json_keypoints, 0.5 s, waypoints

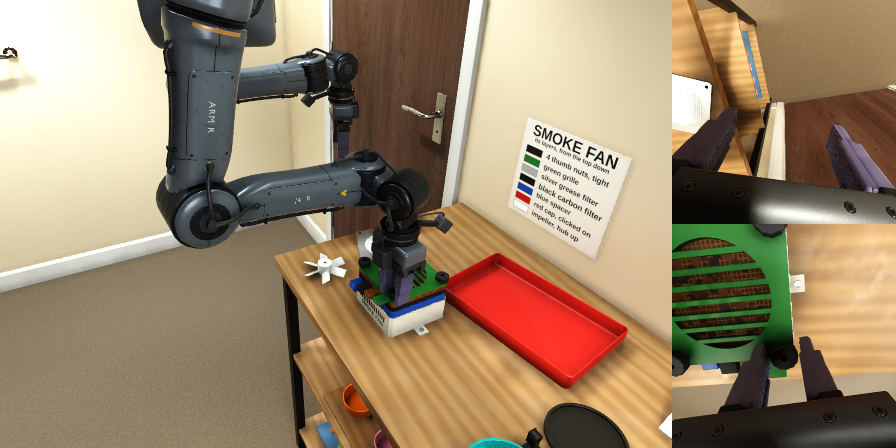R 276 -194 908, 0 0 -100, 43 -90 0, 33. L 240 314 991, 0 0 -100, 0 100 0, 94. Base. Camera 89 -836 1482, 10 84 -54, 99 -12 0
{"right": {"points": [276.6, -193.9, 1028.3, 265.0, -169.9, 908.3, 287.8, -218.1, 908.2]}, "left": {"points": [240.0, 314.4, 1110.9, 239.9, 371.3, 990.9, 240.0, 257.3, 990.9]}, "base": [0.0, 0.0, 0.000]}

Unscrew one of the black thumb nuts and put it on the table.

{"right": {"points": [276.1, -194.4, 1028.4, 276.9, -184.1, 908.4, 275.7, -204.5, 908.4]}, "left": {"points": [239.9, 314.0, 1110.8, 239.9, 371.0, 990.8, 239.9, 257.0, 990.8]}, "base": [0.0, 0.1, 0.000]}
